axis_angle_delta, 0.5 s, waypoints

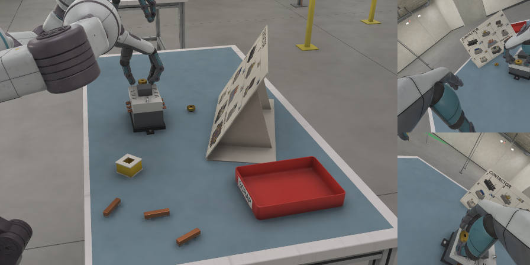R 568 344 119, 0 1 -100, 93 35 0, 39, tips 21 28 153, 34 87 155, 9 88 154. L 465 628 240, 0 0 -100, -100 0 0, 119, tips 21 14 152, 30 -130 154, 6 -130 154. Base. Camera 949 -972 676, -13 86 -49, 99 15 0

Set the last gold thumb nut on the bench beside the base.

right position: 0.3 -0.4 0.0; rotation: 0.01 -0.01 -1.00 19.2; gripper: 2.3; thumb: 0.0 0.7 0.0; index: 0.0 -1.0 0.0; middle: 0.0 -1.0 0.0
left position: 0.0 0.0 0.0
base: 0.0 0.0 0.0
